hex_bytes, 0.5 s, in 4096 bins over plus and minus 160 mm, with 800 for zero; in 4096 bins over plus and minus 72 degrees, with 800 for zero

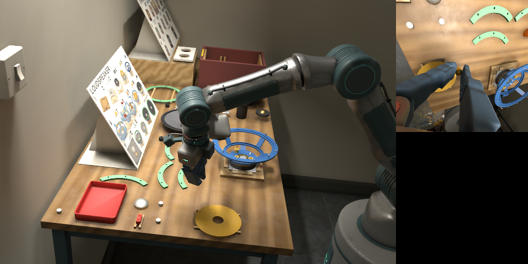R 53 659 938, 13 96 25, 42 -28 86, 13. Base. Camera 762, 4 49 87, 100 -8 0

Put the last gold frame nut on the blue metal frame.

6D7DD58607EA807800E5F800800800
